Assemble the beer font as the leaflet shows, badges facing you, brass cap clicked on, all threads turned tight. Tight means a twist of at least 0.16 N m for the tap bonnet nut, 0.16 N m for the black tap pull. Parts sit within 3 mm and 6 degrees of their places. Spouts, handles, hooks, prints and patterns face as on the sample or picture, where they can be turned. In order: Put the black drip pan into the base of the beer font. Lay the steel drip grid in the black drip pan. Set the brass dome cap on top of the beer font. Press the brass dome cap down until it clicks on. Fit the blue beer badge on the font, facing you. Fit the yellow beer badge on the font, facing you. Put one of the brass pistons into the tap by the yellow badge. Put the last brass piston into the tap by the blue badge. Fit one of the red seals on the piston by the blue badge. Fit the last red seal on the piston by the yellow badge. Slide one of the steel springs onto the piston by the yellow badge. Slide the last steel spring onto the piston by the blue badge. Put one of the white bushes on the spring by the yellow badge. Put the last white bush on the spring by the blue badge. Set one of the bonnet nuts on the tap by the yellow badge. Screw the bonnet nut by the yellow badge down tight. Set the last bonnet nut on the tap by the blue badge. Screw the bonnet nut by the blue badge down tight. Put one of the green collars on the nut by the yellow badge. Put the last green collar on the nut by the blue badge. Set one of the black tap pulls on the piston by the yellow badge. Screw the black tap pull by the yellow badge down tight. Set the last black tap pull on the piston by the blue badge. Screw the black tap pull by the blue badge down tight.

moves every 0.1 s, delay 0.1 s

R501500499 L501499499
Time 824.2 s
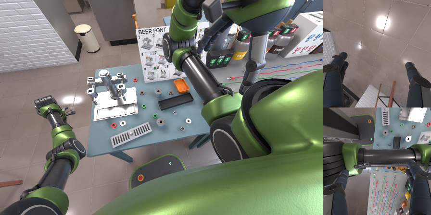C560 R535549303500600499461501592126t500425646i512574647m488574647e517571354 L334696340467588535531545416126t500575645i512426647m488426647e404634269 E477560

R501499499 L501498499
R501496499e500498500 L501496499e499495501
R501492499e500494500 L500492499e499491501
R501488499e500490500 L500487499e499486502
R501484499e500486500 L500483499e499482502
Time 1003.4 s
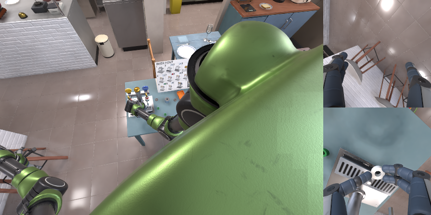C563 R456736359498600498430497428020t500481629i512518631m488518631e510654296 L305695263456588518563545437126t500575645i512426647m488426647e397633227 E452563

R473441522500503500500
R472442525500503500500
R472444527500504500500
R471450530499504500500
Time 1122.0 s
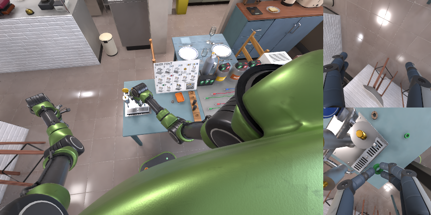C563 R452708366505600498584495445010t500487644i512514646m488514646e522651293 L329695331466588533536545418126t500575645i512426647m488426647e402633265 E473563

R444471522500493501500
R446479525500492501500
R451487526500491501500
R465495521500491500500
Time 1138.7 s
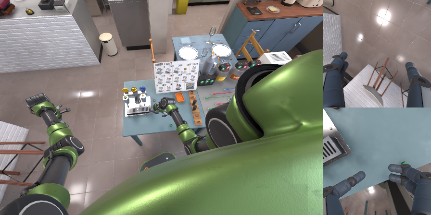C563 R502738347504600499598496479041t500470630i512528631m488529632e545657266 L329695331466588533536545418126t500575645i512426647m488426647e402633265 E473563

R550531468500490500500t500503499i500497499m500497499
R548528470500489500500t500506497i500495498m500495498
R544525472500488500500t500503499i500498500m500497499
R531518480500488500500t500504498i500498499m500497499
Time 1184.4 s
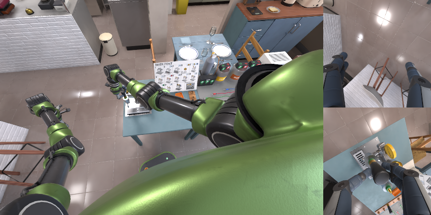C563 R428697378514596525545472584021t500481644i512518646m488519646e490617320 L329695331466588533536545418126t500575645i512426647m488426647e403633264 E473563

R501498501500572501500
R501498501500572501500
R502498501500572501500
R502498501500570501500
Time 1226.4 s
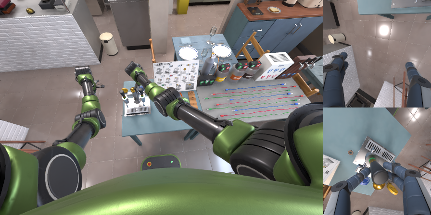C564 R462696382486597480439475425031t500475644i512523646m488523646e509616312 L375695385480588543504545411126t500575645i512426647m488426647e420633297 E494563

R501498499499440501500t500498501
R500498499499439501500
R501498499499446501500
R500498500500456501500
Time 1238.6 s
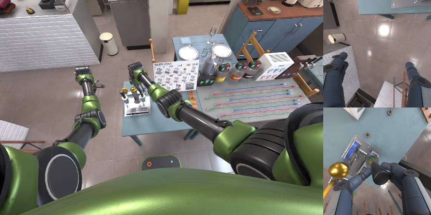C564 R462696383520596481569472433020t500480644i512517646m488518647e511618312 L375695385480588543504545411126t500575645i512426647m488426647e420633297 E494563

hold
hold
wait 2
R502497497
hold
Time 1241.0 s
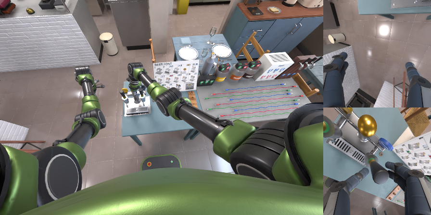C564 R462696382509596527531472591037t500472646i512526646m488527647e510616313 L375695385480588543504545411126t500575645i512426647m488426647e420633297 E494563

R505498498500428499500
R505498498500428499500
R504498499500428499500
R504499499500428499500
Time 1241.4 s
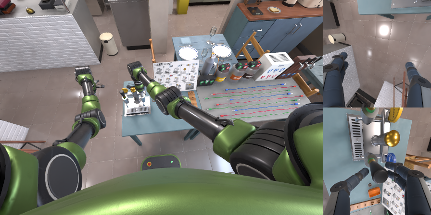C564 R462696382488596526459472587037t500472646i512526646m488527647e510615314 L375695385480588543504545411126t500575645i512426647m488426647e420633297 E494563

R503499499500428499500
R503499500501428499500
R503498500501428499500
R502498500501428499500
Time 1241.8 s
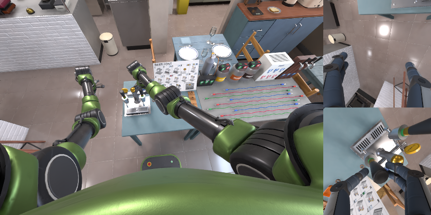C564 R463696382472596505405472515037t500472646i512526646m488527647e510616313 L375695385480588543504545411126t500575645i512426647m488426647e420633297 E494563

R501498500500428499500
R500498500500428499500
R500499500501428499500
R500499500501428500500
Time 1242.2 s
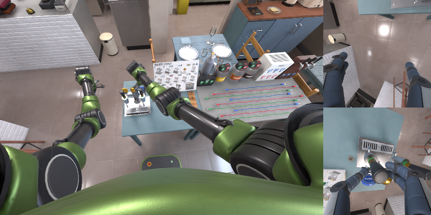C564 R462696383477596484421472445037t500472646i512526646m488527647e510616313 L375695385480588543504545411126t500575645i512426647m488426647e420633297 E494563

R500499499501428500500
R499498499501429500500
R500499499501438500500
R500499499502449500500
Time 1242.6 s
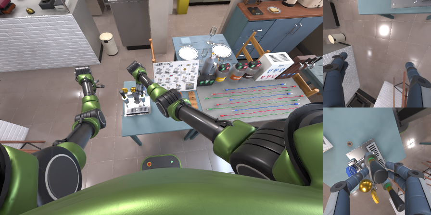C564 R462696382500596472500472404037t500472646i512526646m488527647e510618312 L375695385480588543504545411126t500575645i512426647m488426647e420633297 E494563

R501499499501469500500
R501499499501485500500
hold
hold
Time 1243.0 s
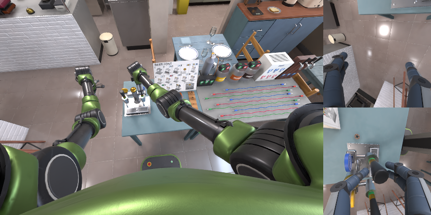C564 R462696383508596474526473407037t500472646i512526646m488527647e511618311 L375695385480588543504545411126t500575645i512426647m488426647e420633297 E494563

hold
Rt500505500i500497501m500495500
R502499497500501500500t500506500i500496501m500494500
Rt500506500i500496501m500494500
R502498498500502500500t500506500i500494500m500494500
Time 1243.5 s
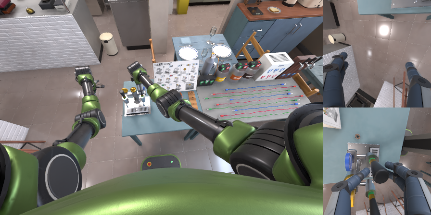C564 R462696383508596474525473407028t500478646i512523647m488522647e511619311 L375695385480588543504545411126t500575645i512426647m488426647e420633297 E494563

Rt500506500i500494500m500494500
R502498499500504500500t500501499i500494499m500499499
R503499498500514500500t500505498i500496498m500496498
R504499498500528501500t500512495i500492497m500492497
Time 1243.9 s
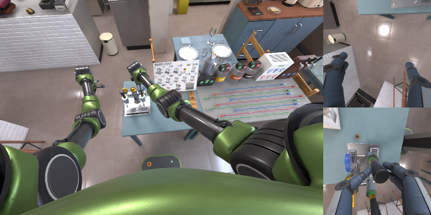C564 R462696383506596473520473406023t500479646i512519647m488520647e511618311 L375695385480588543504545411126t500575645i512426647m488426647e420633297 E494563

R504499498500546501500t500518493i500489496m500487496
R505498498500560501500t500519492i500487495m500486495
R505498497499569500500t500518493
R504498497499572500500
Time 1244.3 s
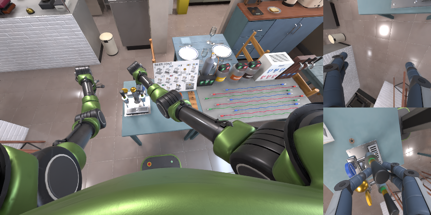C564 R462696382491596474469472409020t500481645i512519646m488519646e511619311 L375695385480588543504545411126t500575645i512426647m488426647e420633297 E494563

R504498496500572500500
R503498496500572500500
R503498495500572500500
R503498495499572501500
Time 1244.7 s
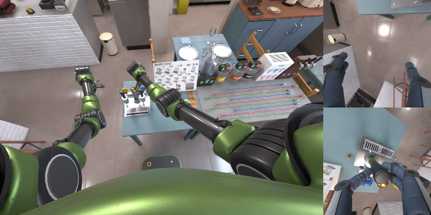C564 R463696382474596490410473465020t500481645i512519646m488519646e510616312 L375695385480588543504545411126t500575645i512426647m488426647e420633297 E494563

R502498495500572501500
R502498495500572501500
R501498496499572501500
R500498496499572501500
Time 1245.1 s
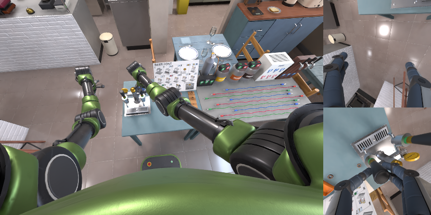C564 R462696382476596514416472546020t500481645i512519646m488519646e509616313 L375695385480588543504545411126t500575645i512426647m488426647e420633297 E494563

R500498497499572501500
R499498497500572501500
R499498498500572501500
R500498498500572501500
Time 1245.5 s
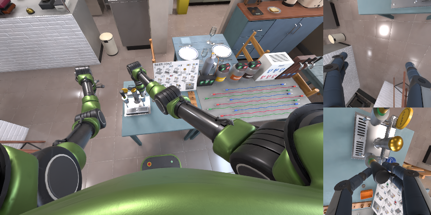C564 R462696381498596528491472596020t500481645i512519646m488519646e509615314 L375695385480588543504545411126t500575645i512426647m488426647e420633297 E494563

R500498499500572502500
R500498499500572502500
R500498500500572502500
R500498500500572501500
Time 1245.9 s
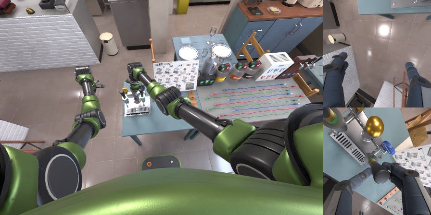C564 R462696382518596522560472575020t500481645i512519646m488519646e510616313 L375695385480588543504545411126t500575645i512426647m488426647e420633297 E494563

R500498501500572501500
R501498501500572501500
R502498501500572501500
R502498501500571501500
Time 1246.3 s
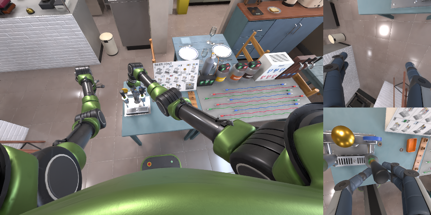C564 R462696382528596500596472502020t500481645i512519646m488518646e511617312 L375695385480588543504545411126t500575645i512426647m488426647e420633297 E494563

R502498500501562501500
R502498500501551501500
R502498499501532500500
hold
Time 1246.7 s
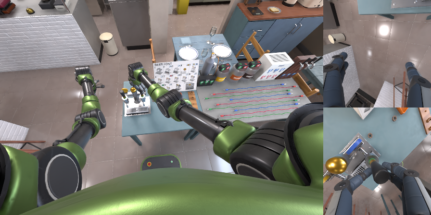C564 R462696383521596483574473438020t500481645i512519646m488518646e511619311 L375695385480588543504545411126t500575645i512426647m488426647e420633297 E494563

R501498498500504500500
hold
hold
Rt500512496i500490497m500490497
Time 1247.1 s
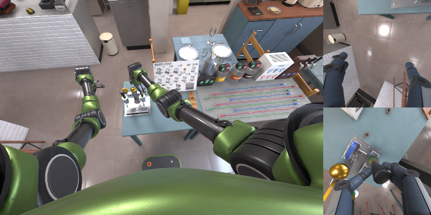C564 R462697383520596481569473433020t500481645i512519646m488518646e511619311 L375695385480588543504545411126t500575645i512426647m488426647e420633297 E494563

R502498497500499500500t500504499i500497499m500496499
Rt500499500i500501500m500501500
R502498497500496500500t500498500i500502500m500502500
R501498498500485500500t500497500i500503500m500503500
R501498497500471499500t500497500i500504500m500504500
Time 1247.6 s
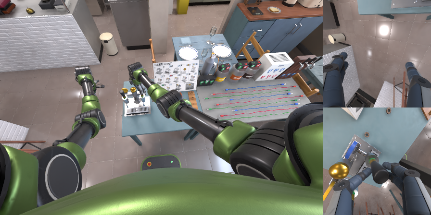C564 R461696382520596482571473435025t500478645i512521647m488520647e511619311 L375695385480588543504545411126t500575645i512426647m488426647e420633297 E494563

R501498496500454499500t500494500i500506500m500507500
R501499495500440499500i500504500m500505500
R502499495500432500500
R502499495500429500500i500501500
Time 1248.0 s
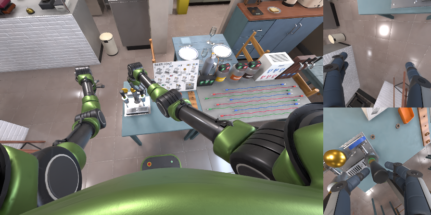C564 R461696382528596495594471483036t500473645i512526647m488526647e511618312 L375695385480588543504545411126t500575645i512426647m488426647e420633297 E494563

R503499495500428500500
R503499496500428500500
R503498496500428500500
R504498497500428500500
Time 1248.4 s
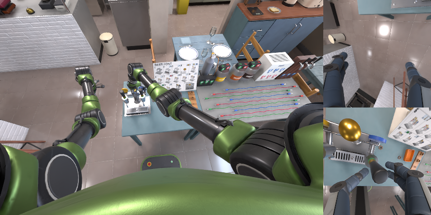C564 R462696382522596518574471561037t500472645i512527647m488527647e510617313 L375695385480588543504545411126t500575645i512426647m488426647e420633297 E494563

R504498497500428500500
R505498497500428499500
R505498498500428499500
R504499498500428499500
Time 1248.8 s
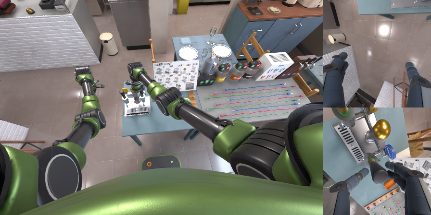C564 R462696382500596529500471596037t500472645i512527647m488527647e510616313 L375695385480588543504545411126t500575645i512426647m488426647e420633297 E494563

R504499499500428499500
R504499498500428499500
R504498499500428499500
R503498500500427499500
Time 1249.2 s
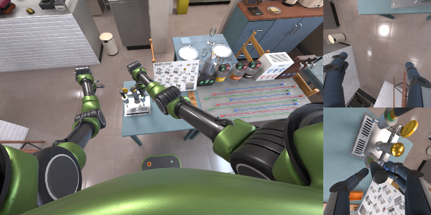C564 R463696382477596516420472554037t500472645i512527647m488527647e510615313 L375695385480588543504545411126t500575645i512426647m488426647e420633297 E494563

R503498500500427499500
R502499500501428499500
R501499500501428499500
R500499500501428499500
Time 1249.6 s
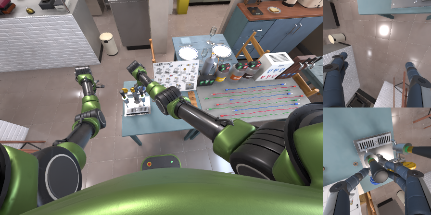C564 R463696382472596495406472483037t500472645i512527647m488527647e510616313 L375695385480588543504545411126t500575645i512426647m488426647e420633297 E494563

R500498500501428499500
R500498500501428499500
R500499499501428500500
R499498499501430500500
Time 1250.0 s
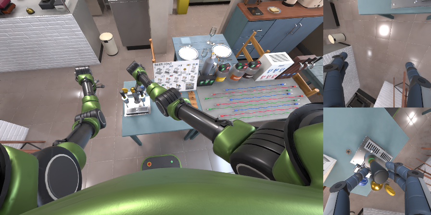C564 R462696382487596476452472417037t500472645i512527647m488527647e510617312 L375695385480588543504545411126t500575645i512426647m488426647e420633297 E494563

R499499499501438500500
R500499499501449500500
R501499499501468500500
hold
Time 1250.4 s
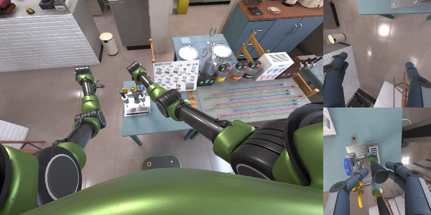C564 R462696383506596473519472406037t500472645i512527647m488527647e511618312 L375695385480588543504545411126t500575645i512426647m488426647e420633297 E494563

hold
hold
hold
Rt500505500i500495500m500495500
R502499498500501500500
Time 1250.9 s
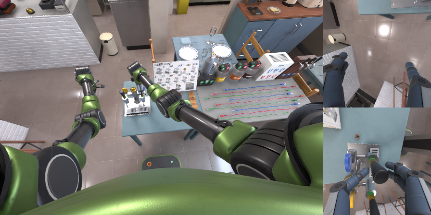C564 R462696383508596474526473407036t500473645i512526647m488526647e511618311 L375695385480588543504545411126t500575645i512426647m488426647e420633297 E494563

Rt500505500i500495500m500495500
R502498498500502500500t500505500i500495500m500495500
Rt500505500i500495500m500495500
R502498498500504500500t500505500i500495500m500495500
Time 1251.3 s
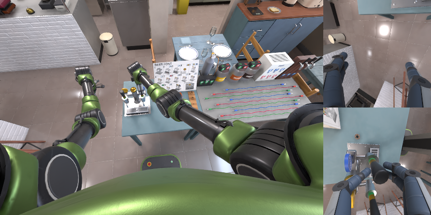C564 R462696383507596473524472407025t500478645i512521647m488521647e511618311 L375695385480588543504545411126t500575645i512426647m488426647e420633297 E494563

R502499498500513500500t500501500i500499500m500499500
R503499498500526501500t500512495i500491496m500491496
R504499498500542501500t500523489i500483493m500482493
R505499498500555501500t500530484i500477490m500477490
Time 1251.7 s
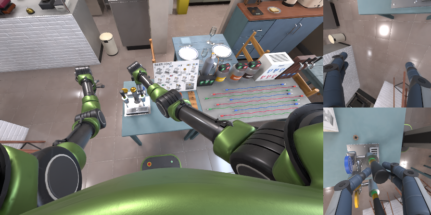C564 R462696383502596472506472404021t500480645i512519646m488519646e511619311 L375695385480588543504545411126t500575645i512426647m488426647e420633297 E494563

R505498498500563500500t500528485
R504498497500566500500t500527486i500477490m500477490
R503497496500566500500
R503497496500566500500
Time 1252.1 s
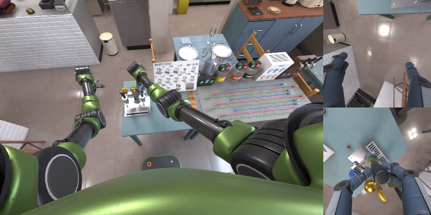C564 R463697382480596481432473432019t500482644i512518646m488519646e510618311 L375695385480588543504545411126t500575645i512426647m488426647e420633297 E494563

R503498496499566501500
R503498496499566501500
R503498496499566501500
R502498495500566500500
